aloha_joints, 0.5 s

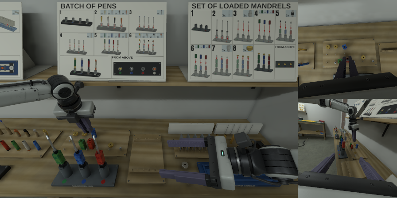R joints 114 52 -143 121 -131 -20 30, 422 -35 1000, 23 91 -34, 97 -24 0, 100. L joints 104 50 -112 91 86 -68 51, 577 312 942, 28 4 -96, 16 -99 0, 11. Torso joints 374. Base. Head 4 31. Camera 160 7 1366, 85 6 -52, 7 -100 0
[1.815, 0.875, -1.947, 1.581, 1.501, -1.190, 0.887, 0.09, 1.997, 0.908, -2.503, 2.119, -2.279, -0.342, 0.532, 0.78, 0.374, 0.000, 0.000, 0.000, 0.072, 0.542]

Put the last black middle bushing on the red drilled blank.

[2.002, 0.909, -1.846, 1.877, 1.592, -1.416, 1.060, 0.00, 1.995, 0.909, -2.502, 2.119, -2.278, -0.340, 0.530, 0.78, 0.374, 0.000, 0.000, 0.000, 0.073, 0.542]
